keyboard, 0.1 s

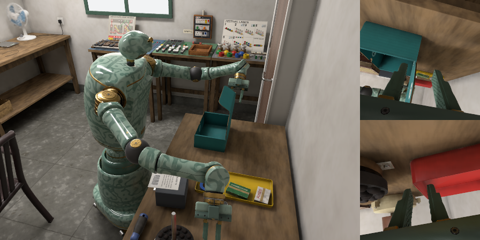R 90 735 456, -11 64 -76, 99 2 -13, 24. L 305 669 1265, -23 66 -71, 96 3 -28, 40. Base. Camera 794, 0 53 85, 100 0 0

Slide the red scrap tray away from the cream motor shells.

R> a1 f4 s5
